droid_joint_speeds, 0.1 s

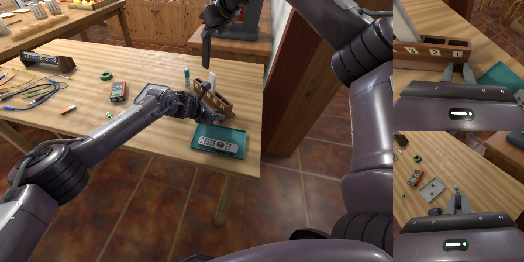R joints 108 40 -82 60 -70 -2 -85, 743 -274 1095, 67 18 -72, 26 -97 0, 12. L joints 74 -7 -81 52 -38 2 -116, 589 -280 845, 21 -78 -59, -97 -26 0, 24. Torso joints 608. Camera 131 -27 1318, 63 -22 -74, -33 -95 0

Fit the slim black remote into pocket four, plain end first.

[-0.40, 0.32, 0.05, 0.54, 0.38, -0.18, 0.13, 1.00, 0.00, 0.00, 0.00, 0.00, 0.00, 0.00, 0.00, 0.78, 0.000]
